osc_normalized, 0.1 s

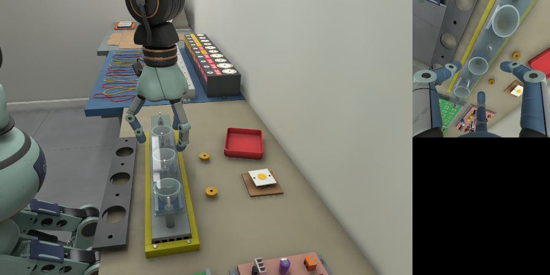R 304 -278 120, 0 0 -100, 95 -31 0, 80, tips 0 -49 146, 41 24 146, -41 24 147. Base. Camera 142 -744 414, 41 75 -52, 88 -47 1

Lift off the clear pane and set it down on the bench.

[0.002, 0.000, -0.003, 0.000, 0.000, 0.000, -0.15, 0.000, 0.000, 0.000, 0.000, 0.000, 0.000, 0.000, 0.000, 0.000, 0.000, 0.000, 0.000]
